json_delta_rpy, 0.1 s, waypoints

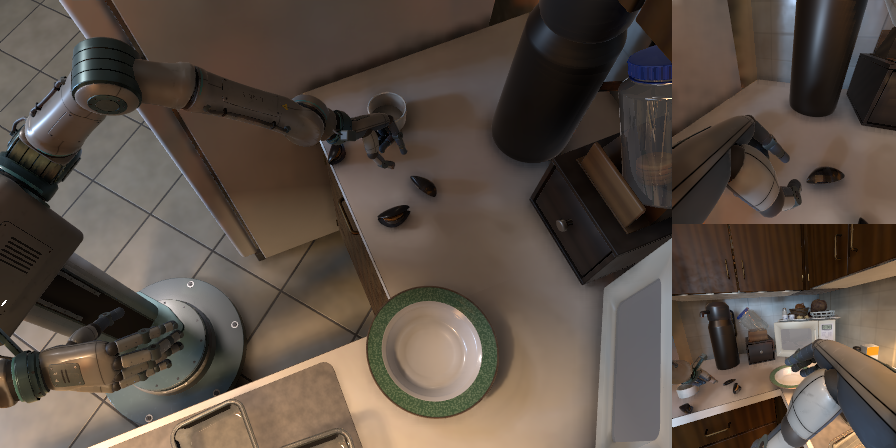R 455 37 1185, 7 77 -63, 94 16 31, 93, tips 15 -10 122, 21 103 119, 4 105 123, -13 105 119, -28 101 98. L 617 559 974, 63 -11 -77, -17 -99 0, 10, tips 16 -26 120, 16 -67 123, 6 -35 85, -8 -31 76, -18 -31 68. Camera 830 41 1889, -25 33 -91, 88 46 -8

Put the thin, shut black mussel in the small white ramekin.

{"right": {"position": {"x": -0.2, "y": 0.0, "z": -0.1}}, "left": {"position": {"x": 2.9, "y": -0.3, "z": -7.0}, "rotation": {"roll": -0.2, "pitch": -0.1, "yaw": -0.3}, "grip": 0.35, "thumb": {"thumb_x": -0.4, "thumb_y": 13.1, "thumb_z": 1.6}, "index": {"index_x": -0.9, "index_y": -15.7, "index_z": 0.4}, "middle": {"middle_x": 0.3, "middle_y": -1.3, "middle_z": 2.6}, "ring": {"ring_x": -0.1, "ring_y": 0.3, "ring_z": 1.7}, "little": {"little_x": 0.0, "little_y": -1.0, "little_z": 2.0}}}
